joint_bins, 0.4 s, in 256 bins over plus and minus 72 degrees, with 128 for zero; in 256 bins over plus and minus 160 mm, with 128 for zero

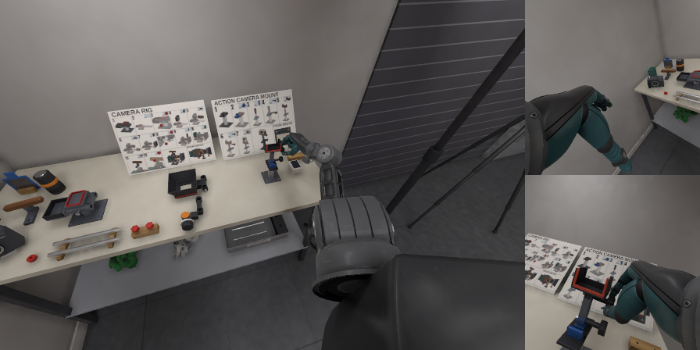R joints -14 6 94 110 62 -56 -20, 125 -776 1013, 58 -31 -75, 29 -78 55, 8, tips 15 30 124, 16 63 125, 6 44 64, -10 42 57. L joints 79 24 -47 93 47 -94 48, 632 81 1276, 13 -15 -98, -99 5 -14, 96, tips 15 12 123, 21 -106 124, 4 -106 125, -13 -107 122. Torso joints 405. Base. Head -86 46. Camera 166 -80 1571, 5 -69 -72, -100 -7 0

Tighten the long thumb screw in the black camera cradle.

124 134 127 127 120 118 143 0 128 128 128 128 128 128 128 129 127 128 129 127 128 128 128 128 128 128 128 255 128 128 128 128 128 128 128 128 128 128 128 128 128 128 128 128 128 128
